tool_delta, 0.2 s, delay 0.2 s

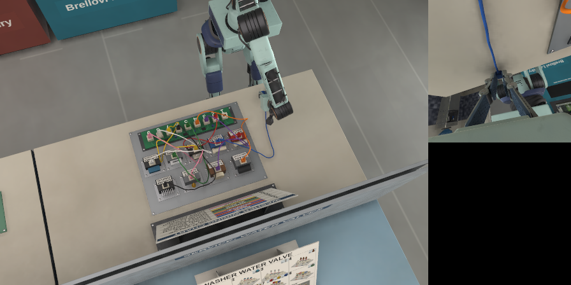R 276 1515 834, -9 76 64, -99 0 -14, 15. Base. Camera 1550, 3 93 37, 100 -3 0

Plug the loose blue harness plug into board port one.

R451507424506506507485
